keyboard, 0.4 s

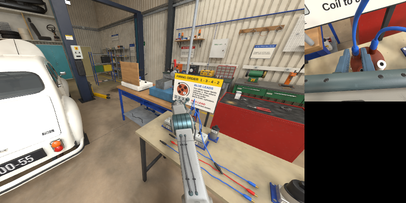R 347 502 816, 68 58 44, 54 1 -84, 23. Base. Camera 656, 0 43 90, 100 0 0

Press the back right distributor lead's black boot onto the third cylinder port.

> a53 r17 s34
